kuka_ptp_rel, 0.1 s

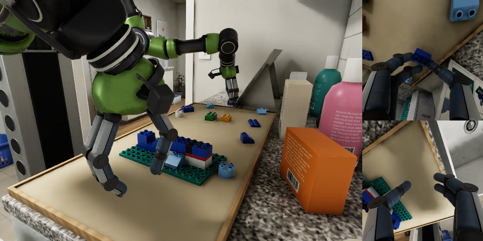R joints 14 22 76 39 -91 100, 616 -279 95, 0 0 -100, -36 -93 0, 43, tips 0 -31 145, 12 29 147, -12 30 146. L joints 15 14 82 -36 -94 -75, 552 411 63, 22 1 -98, -48 87 -10, 15, tips 0 16 143, 12 -25 147, -12 -6 141. Torso joints 803. Base. Camera 794 -476 251, -46 84 -30, 88 48 0

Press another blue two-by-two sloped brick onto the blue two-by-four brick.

R: GRIP(43.6)
L: PTP_REL {A1 -1.91, A2 -1.97, A3 3.05, A4 2.21, A5 -1.99, A6 7.63}
L: GRIP(0.8)
L: SET_thumb({thumb_x 0.0, thumb_y 1.1, thumb_z 0.6})
L: SET_middle({middle_x 0.0, middle_y -1.1, middle_z 0.4})
